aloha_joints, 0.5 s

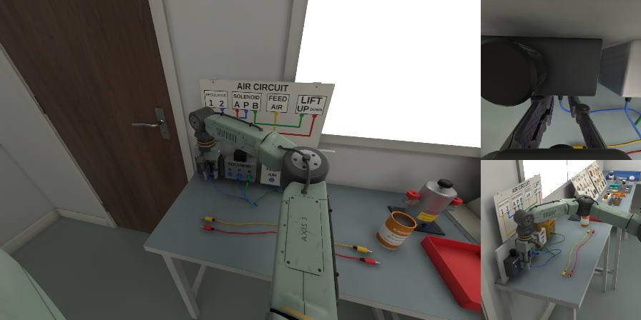R joints -7 105 -90 75 100 -92 64, 668 433 67, 7 3 -100, 32 -95 0, 24. Torso joints 568. Base. Camera 233 44 517, 72 41 -55, 50 -87 0
[-0.120, 1.826, -1.565, 1.304, 1.750, -1.608, 1.109, 0.20, 0.568, 0.000, 0.000, 0.000]

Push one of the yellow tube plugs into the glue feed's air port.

[-0.109, 1.841, -1.549, 1.325, 1.758, -1.621, 1.131, 0.22, 0.568, 0.000, 0.000, 0.000]
